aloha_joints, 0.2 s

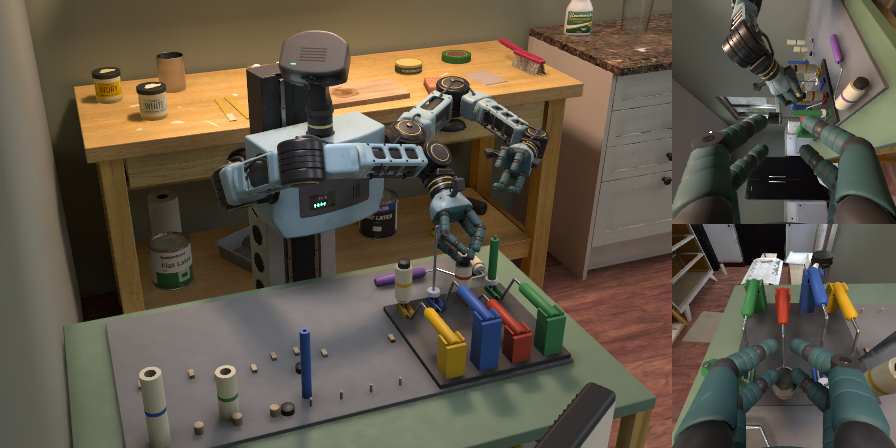R joints 120 -3 -102 91 -113 91 16, 523 63 135, 80 -19 -57, -23 -97 0, 11, tips 18 -14 131, 19 13 131, -19 14 131, -19 -14 131. L joints 72 123 -79 124 10 59 81, 362 310 178, 49 -87 -1, -1 0 -100, 34, tips 18 26 131, 19 -25 130, -19 -25 131, -19 25 131. Torso joints 511. Base. Camera 1610 -910 950, -76 46 -46, 53 85 -1
[1.260, 2.149, -1.377, 2.171, 0.182, 1.029, 1.411, 0.31, 0.018, 0.026, 0.131, 0.019, -0.025, 0.130, -0.019, -0.025, 0.131, -0.019, 0.025, 0.131, 2.102, -0.045, -1.784, 1.597, -1.976, 1.589, 0.284, 0.10, 0.018, -0.014, 0.131, 0.019, 0.013, 0.131, -0.019, 0.014, 0.131, -0.019, -0.014, 0.131, 0.511, 0.000, 0.000, 0.000]

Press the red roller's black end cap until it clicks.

[1.257, 2.142, -1.375, 2.166, 0.181, 1.026, 1.414, 0.32, 0.018, 0.026, 0.131, 0.019, -0.025, 0.130, -0.019, -0.025, 0.131, -0.019, 0.025, 0.131, 2.082, -0.047, -1.805, 1.597, -1.990, 1.574, 0.295, 0.10, 0.018, -0.014, 0.131, 0.019, 0.014, 0.131, -0.019, 0.014, 0.131, -0.019, -0.014, 0.132, 0.510, 0.000, 0.000, 0.000]
